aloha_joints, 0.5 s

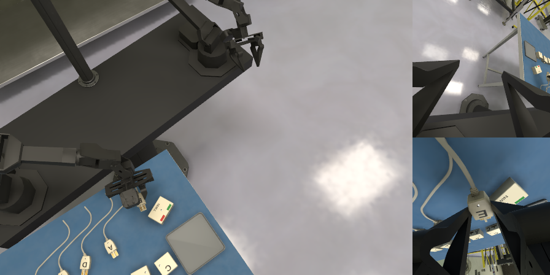R joints 54 19 95 -25 60 85, 388 -140 68, 39 -9 -92, 32 95 4, 29. L joints -20 -53 148 41 52 144, 294 443 180, 70 -29 -65, -13 -95 29, 66. Camera 744 -120 1127, -33 25 -91, 65 76 -2
[-0.347, -0.917, 2.577, 0.712, 0.910, 2.511, 1.00, 0.951, 0.330, 1.651, -0.440, 1.046, 1.487, 0.44]

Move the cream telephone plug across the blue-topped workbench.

[0.024, -0.709, 2.491, 0.694, 0.901, 2.470, 1.00, 1.023, 0.541, 1.317, -0.410, 1.402, 2.034, 0.29]
